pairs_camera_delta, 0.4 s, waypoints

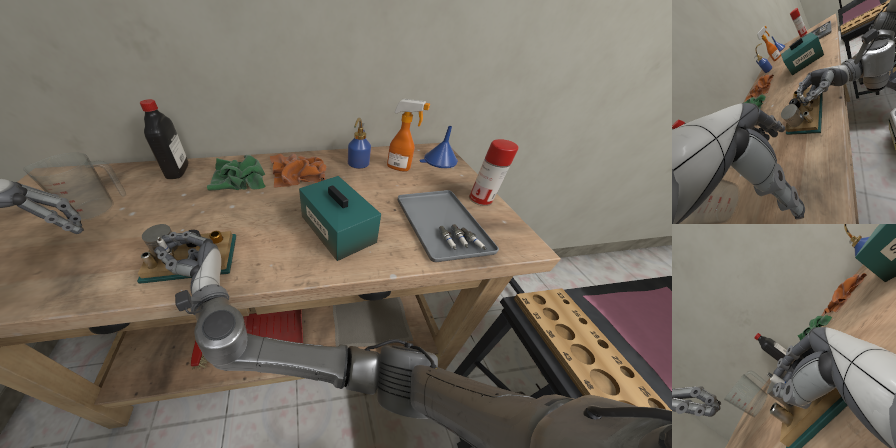R -348 47 557, -94 -26 21, 33 -70 63, 7, tips 17 39 134, 26 63 135, 7 61 135, -11 47 60. L -534 31 475, 0 74 68, -73 46 -50, 104, tips 9 10 133, 25 -112 135, 6 -113 135, -11 -113 131. Base. Head -8 42. Camera 646, 0 -74 -67

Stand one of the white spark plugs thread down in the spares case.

R: position x=+1 y=+6 z=+6 grip=-7 thumb thumb_x=-2 thumb_y=+15 thumb_z=-5 index index_x=-2 index_y=-7 index_z=-3 middle middle_x=+0 middle_y=-7 middle_z=-4 ring ring_x=+0 ring_y=-1 ring_z=+0 | L: position x=+0 y=+0 z=+0 rotation rx=+0.6 ry=-0.3 rz=-0.3 thumb thumb_x=+0 thumb_y=+0 thumb_z=+0 middle middle_x=+0 middle_y=+0 middle_z=+0 | base forward=+0 left=+0 turn_left=+0.0
